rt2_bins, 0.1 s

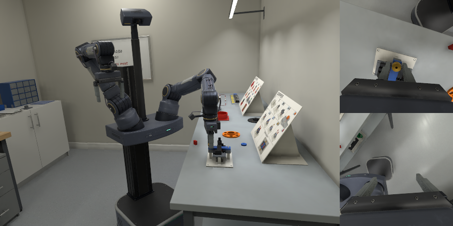R 270 -344 328, 0 0 -100, 0 -100 0, 110. L 596 -14 80, 0 0 -100, -76 65 0, 33. Base. Camera 1302 -805 511, -76 60 -25, 63 78 -6

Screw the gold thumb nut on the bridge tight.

0 128 128 128 128 128 128 0 128 128 128 128 128 170 179 128 128 128
